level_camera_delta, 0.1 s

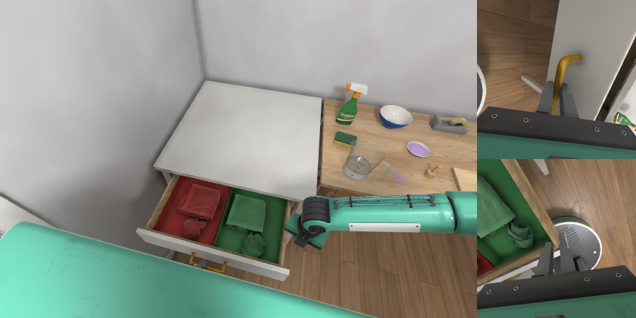R 194 735 235, -1 100 0, 84 0 -54, 12. L -133 903 199, 19 67 71, 16 -74 65, 12. Base. Head 14 52. Camera 1576, 0 79 61, 100 0 0

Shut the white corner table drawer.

R500500500500500500500 L501500507500500500488 B500500500
